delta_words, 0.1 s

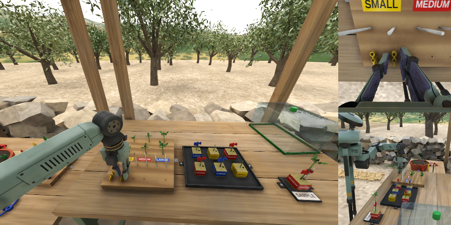R -198 442 307, 0 100 0, 100 0 -4, 23. Base. Camera 477, 0 46 89, 100 0 0

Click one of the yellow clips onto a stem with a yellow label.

R down 11 tipaway 0 B500500500
